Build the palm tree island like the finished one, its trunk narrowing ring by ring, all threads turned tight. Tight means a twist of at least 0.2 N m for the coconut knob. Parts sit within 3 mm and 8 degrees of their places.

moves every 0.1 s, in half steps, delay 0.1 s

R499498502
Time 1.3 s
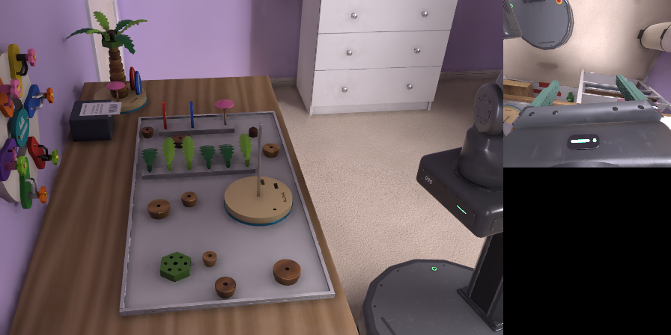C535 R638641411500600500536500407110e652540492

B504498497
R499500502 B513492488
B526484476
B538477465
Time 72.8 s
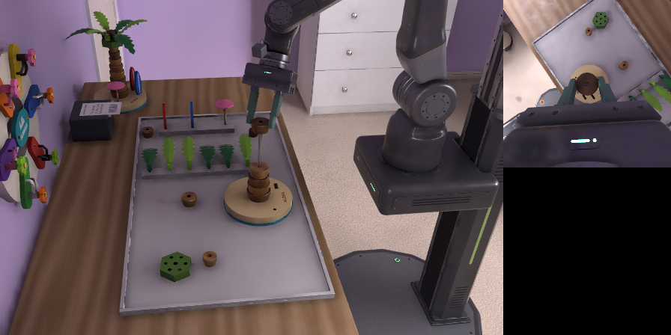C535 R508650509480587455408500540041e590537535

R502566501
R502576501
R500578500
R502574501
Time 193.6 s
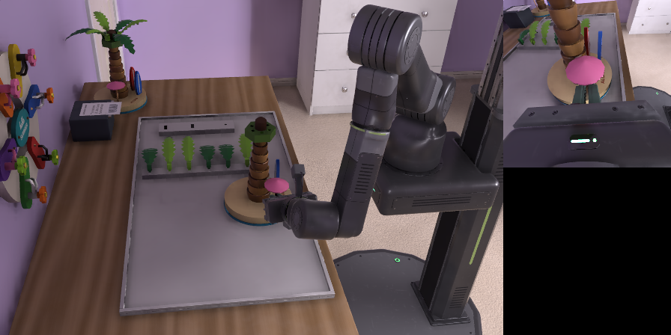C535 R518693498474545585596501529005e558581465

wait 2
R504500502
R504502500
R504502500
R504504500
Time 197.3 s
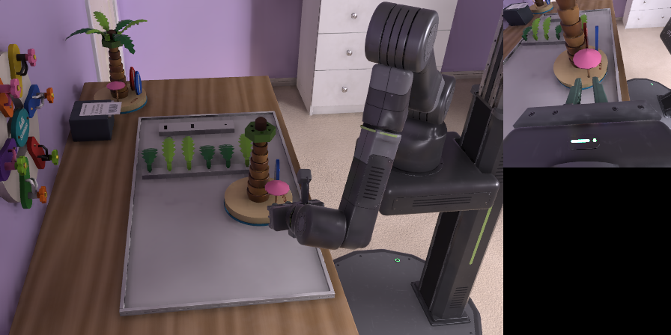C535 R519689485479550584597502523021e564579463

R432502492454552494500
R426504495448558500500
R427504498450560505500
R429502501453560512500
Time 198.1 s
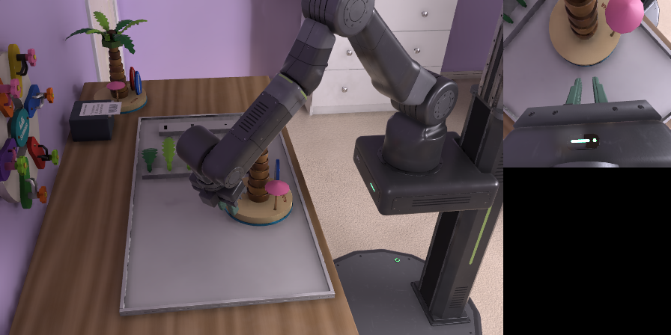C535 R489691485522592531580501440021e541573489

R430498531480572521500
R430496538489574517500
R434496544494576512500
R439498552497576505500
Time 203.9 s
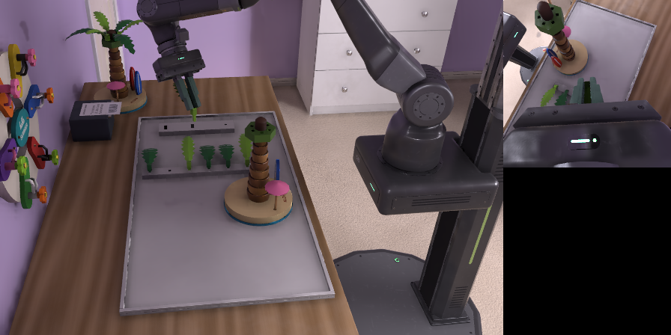C535 R472650530537579452421499438011e534564541

R611458438503448504500
R606474440501454503500
R596488446502462501500
R568504461502474501500
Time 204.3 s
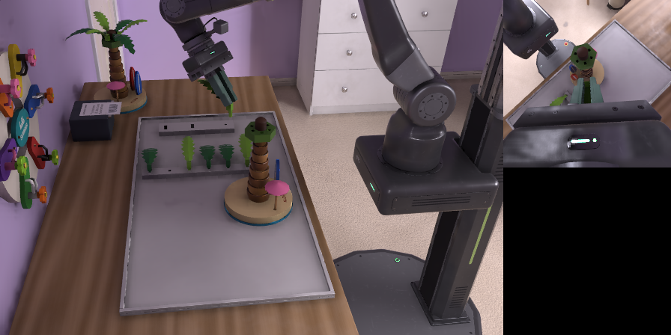C535 R494641517550581470449499414011e549553530

R539514477500486500500
R515512492500494500500
hold
hold
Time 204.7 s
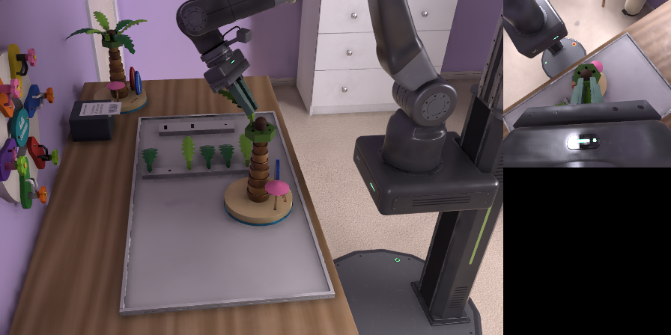C535 R504642511553582478461500408011e555550526

hold
hold
R502500501
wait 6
R501500503
R503500504
R503500504
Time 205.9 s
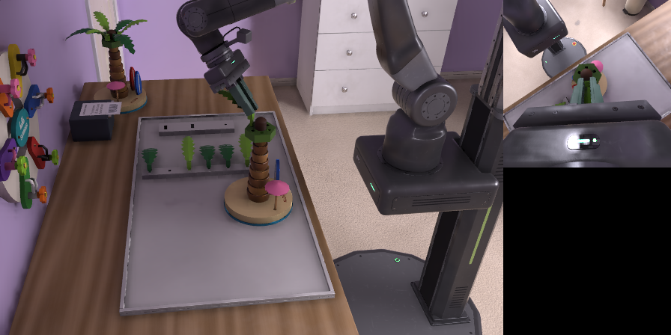C535 R504643512553582478461500408011e555550527

R504504502
R502508501
R502512501
R502512501
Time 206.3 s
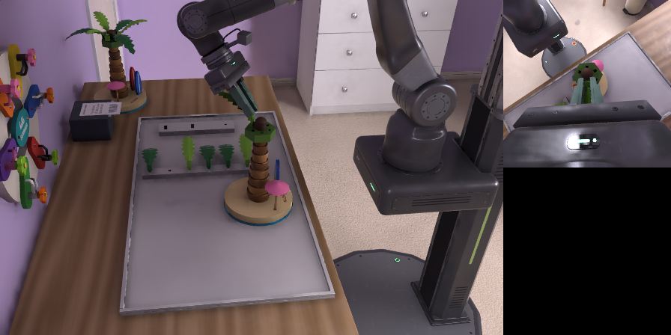C535 R504644512553582478461500408011e554550527

R502510501
R502510501
R502510501
R502508501
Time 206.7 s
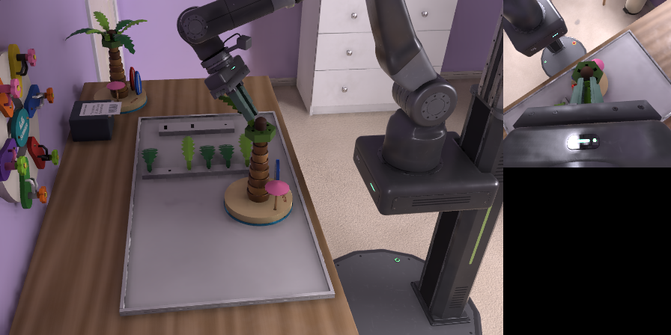C535 R504646512553582478461500408011e553551526

hold
hold
R502498501
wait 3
R502500501500500500510
R502500501500500500505
R502502501
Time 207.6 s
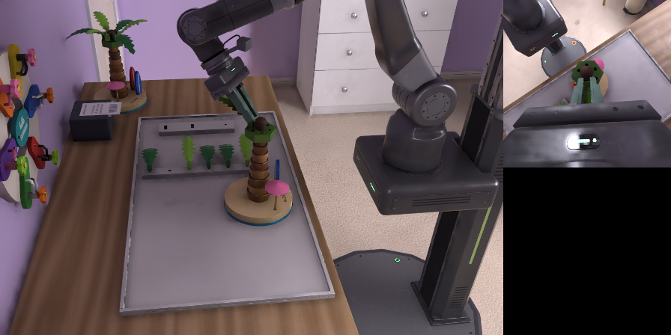C535 R504647512553581478461500408011e553551526

hold
hold
hold
hold
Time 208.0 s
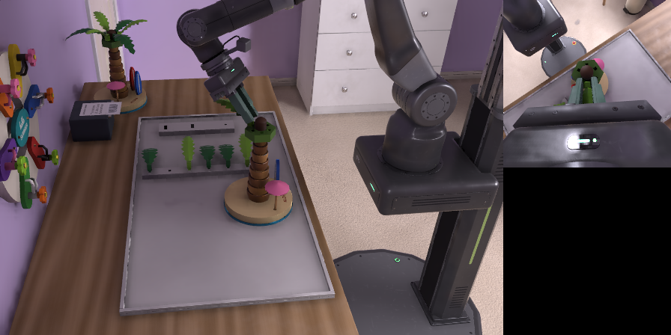C535 R504647512553582478461500408016e553551526

hold
R488478505
R477456513500500500506
R478448525500506500500
R487456538498514499500
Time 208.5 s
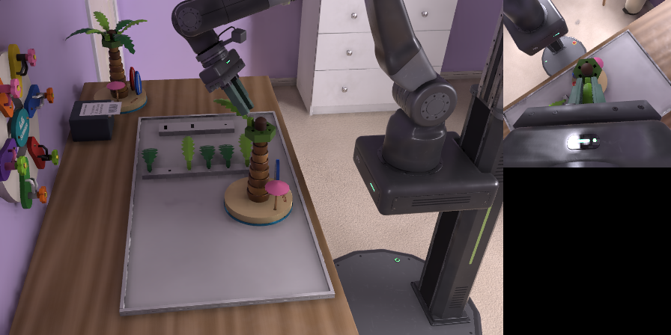C535 R501642514553582478461500408016e552551527

R509476557498522499500
R529502574498528499500
R540532588499536497500
R539554595497544496500
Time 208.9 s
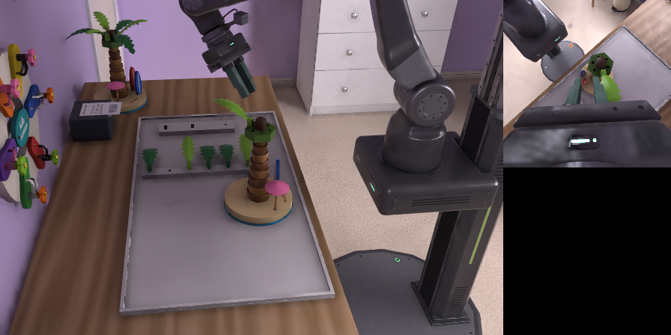C535 R503639527549581467445499416022e556549534

R528572594497548496500
R517582588497550496500
R502594578497552496500
R490604567496552498500
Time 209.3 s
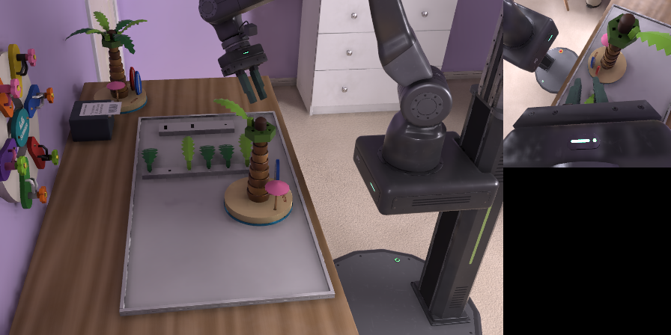C535 R508655546536578450419500441022e555549546

R479612548498550499500
R474616529498546499500
R474610502498540499500
R481598481498534499500
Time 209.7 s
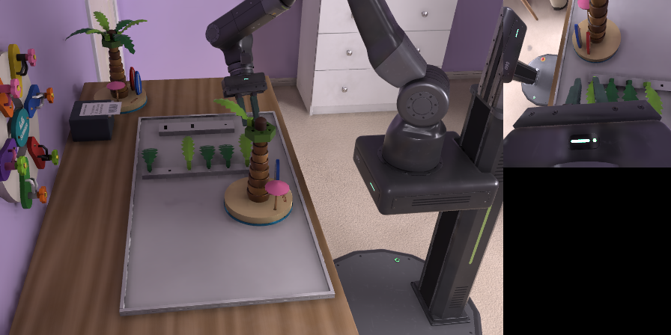C535 R503679555517576438404500473022e544559559

R492568473500524500500
R499538477501514503500
R501514485
hold
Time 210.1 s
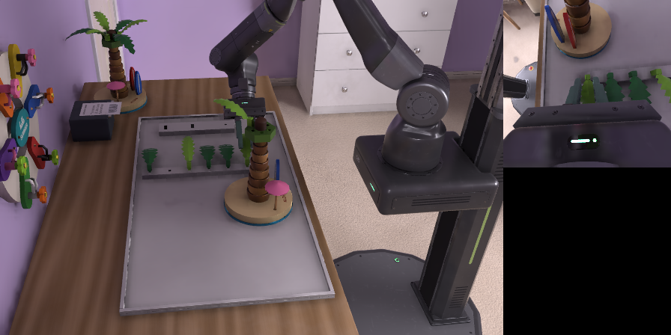C535 R501692551508576435401500488022e536566562

hold
hold
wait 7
R503512486
R504524475
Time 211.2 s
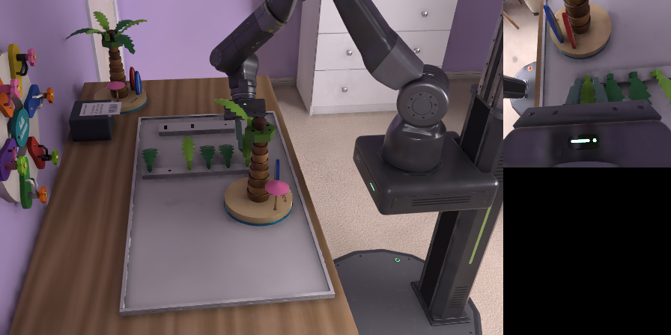C535 R501692550507576435401500488022e536566562

R504526475
R504518484
R505508491
hold
